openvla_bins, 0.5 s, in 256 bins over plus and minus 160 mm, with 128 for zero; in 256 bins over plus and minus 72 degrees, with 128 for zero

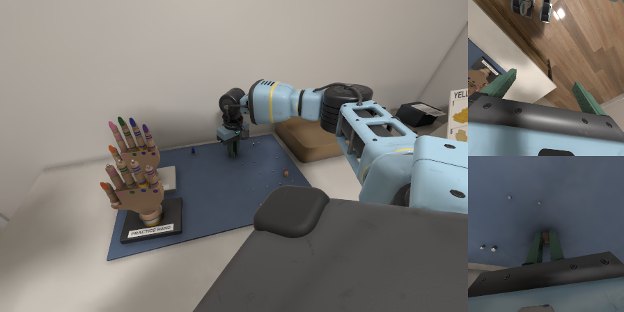R -3 -12 733, 0 76 64, -78 40 -47, 14. L -262 158 -1, 0 76 65, -61 51 -61, 110. Base. Head -52 40. Camera 487, 0 -76 -64

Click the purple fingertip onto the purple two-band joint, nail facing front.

105 111 69 129 157 153 0 128 128 128 128 128 128 255 128 128 128 128 128
